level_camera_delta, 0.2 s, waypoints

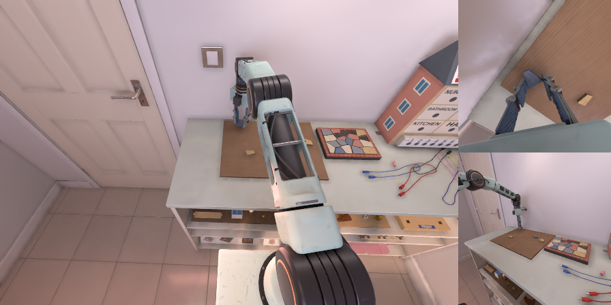R 58 648 715, 0 100 0, 81 0 -59, 39. Base. Camera 706, 0 78 62, 100 0 0

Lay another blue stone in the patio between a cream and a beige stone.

R540484488500472500495 B500500500
